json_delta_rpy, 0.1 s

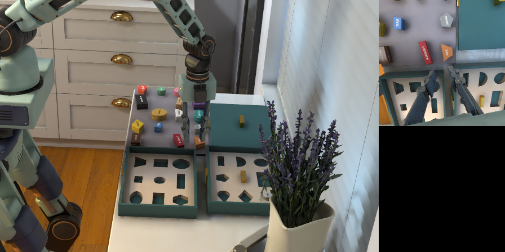R 513 83 82, 1 0 -100, 97 23 1, 34. Base. Camera 466 -1461 1015, 2 86 -51, 100 1 5

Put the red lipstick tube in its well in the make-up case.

{"arm": {"position": {"x": -12.4, "y": 13.1, "z": -2.0}}}
